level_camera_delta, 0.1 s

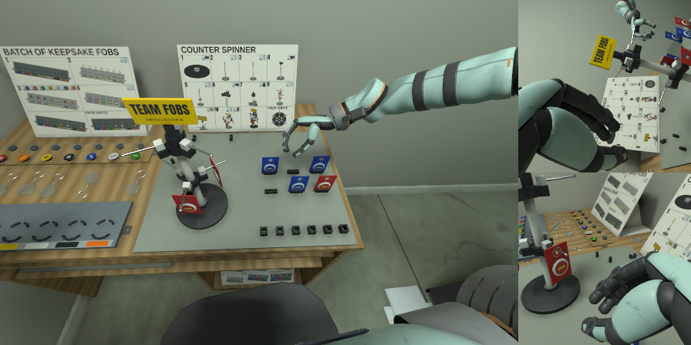R 86 361 348, -47 70 -54, -77 -2 64, 13, tips 13 27 104, 20 52 105, 5 52 105. L -412 240 151, 10 80 59, -78 43 -45, 14, tips 12 -26 105, 20 -53 106, 6 -53 105. Base. Head -10 48. Camera 552, 1 79 61, 100 -1 0

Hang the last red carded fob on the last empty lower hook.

R545512499491529507499t500500500i500500500m500500500 L500500500500500500500t500500500i500500500m500500500 B500500500
